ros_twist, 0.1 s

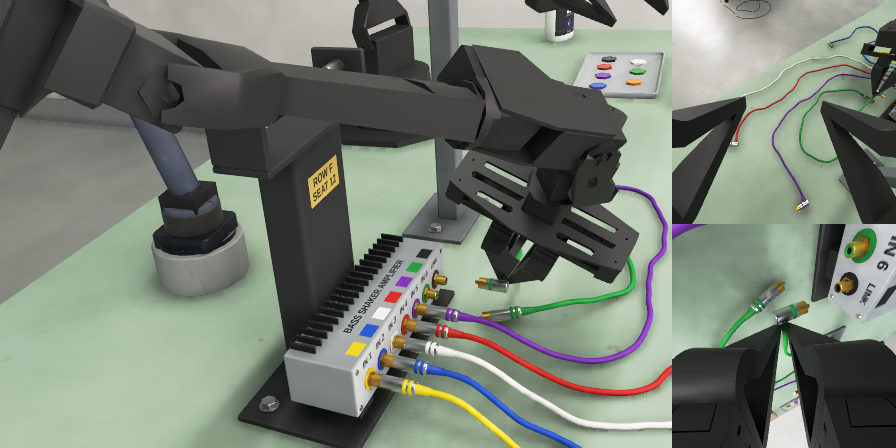R 338 -5 52, -33 42 -85, -91 9 40, 6. L 412 274 214, 56 -57 -61, -71 -70 0, 66. Camera 458 -606 428, -38 80 -46, 92 38 -10

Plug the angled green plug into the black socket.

right_twist: {linear: {x: -0.040, y: -0.015, z: -0.002}, angular: {x: -0.01, y: -0.03, z: -0.09}}
right_gripper: {position: 0.001}
left_twist: {linear: {x: 0.000, y: 0.000, z: 0.000}, angular: {x: 0.00, y: 0.00, z: 0.00}}
left_gripper: {position: 0.066}
